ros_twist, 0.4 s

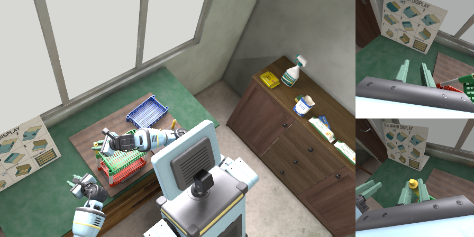R 615 215 1122, 60 49 -63, 64 -77 1, 18. L 554 387 1054, 79 20 -57, 25 -97 -1, 30. Base. Camera -17 516 2545, 31 -44 -84, -64 -75 16

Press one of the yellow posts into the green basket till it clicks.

right_twist: {linear: {x: 0.005, y: 0.005, z: -0.065}, angular: {x: 0.01, y: 0.00, z: 0.00}}
right_gripper: {position: 0.000}
left_twist: {linear: {x: 0.000, y: 0.000, z: 0.000}, angular: {x: 0.00, y: 0.00, z: 0.00}}
left_gripper: {position: 0.030}
cmd_vel: {linear: {x: 0.000, y: 0.000}, angular: {z: 0.000}}
